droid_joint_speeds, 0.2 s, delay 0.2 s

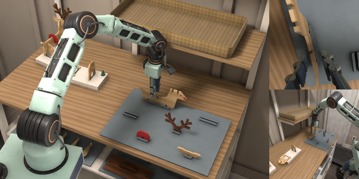R joints 5 53 -36 81 38 54 49, 569 -263 914, 7 0 -100, -98 17 -6, 33. Torso joints 395. Base. Camera -719 -496 2085, 72 18 -67, 25 -97 0

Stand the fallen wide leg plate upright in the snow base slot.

[0.14, -0.25, 0.19, 0.19, -0.16, 0.11, -0.80, 0.34, 0.000, 0.000, 0.000, 0.00]
